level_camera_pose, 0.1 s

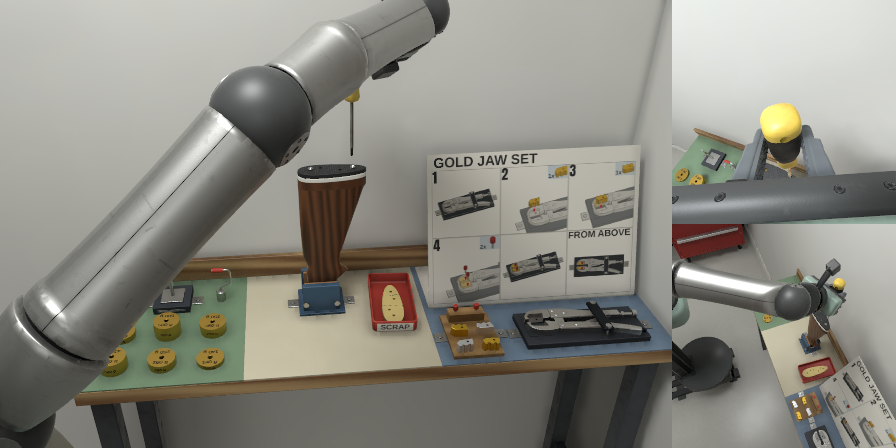R 23 341 1079, -40 56 73, 88 0 48, 33. Camera 821, -1 51 86, 100 1 0
R506585520460556573588500548033

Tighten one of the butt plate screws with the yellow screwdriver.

R506586520460556572588500548000
